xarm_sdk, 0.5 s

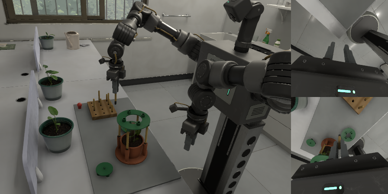R 551 -233 271, 0 0 -100, -64 -77 0, 9. L 390 200 247, 0 0 -100, -87 -50 0, 30. Base. Camera 814 666 773, -38 -78 -49, -92 39 8
right.set_servo_cartesian([550.7, -232.9, 270.9, 180.0, -0.1, -39.9])
right.set_gripper_position(70)
left.set_servo_cartesian([390.4, 199.9, 247.4, 179.9, 0.1, -59.9])
left.set_gripper_position(230)
base.move(0.0, 0.0, 0.0)

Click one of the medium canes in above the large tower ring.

right.set_servo_cartesian([531.0, -100.9, 331.2, 180.0, 0.1, -39.8])
right.set_gripper_position(0)
left.set_servo_cartesian([390.5, 200.1, 247.0, 179.9, 0.0, -59.9])
base.move(0.1, 0.0, 0.0)
